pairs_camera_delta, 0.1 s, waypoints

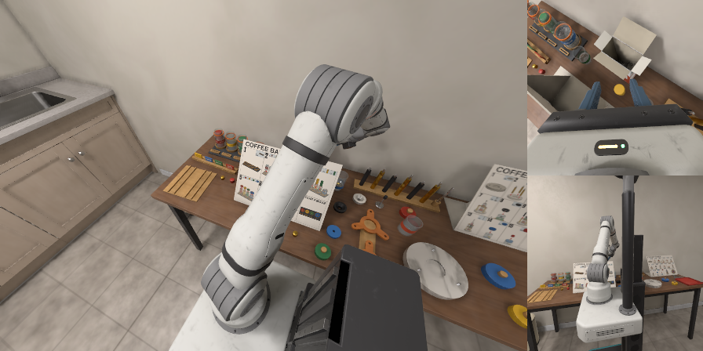R 289 -135 795, -24 13 96, 95 -17 26, 53. Base. Head -66 47. Camera 757, 0 -68 -73

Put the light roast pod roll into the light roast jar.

position x=+16 y=+9 z=+2 rotation rx=+3.0 ry=-6.6 rz=-6.3 | base forward=+0 left=+0 turn_left=+0.0 | head pan=+0.9 tilt=+0.0
